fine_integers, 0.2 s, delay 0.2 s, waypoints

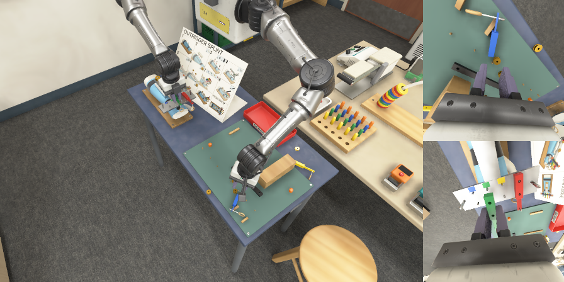R 432 157 175, -6 1 -100, -99 15 6, 13. L 460 601 65, 12 -6 -99, 44 -89 11, 26. Base. Camera 817 871 927, -38 -46 -80, -77 64 -1
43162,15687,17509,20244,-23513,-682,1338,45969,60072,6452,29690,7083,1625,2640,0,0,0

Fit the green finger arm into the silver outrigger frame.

43155,15258,17192,21481,-22942,42,38,46164,60736,6209,29758,7104,1676,2640,-52,5,0
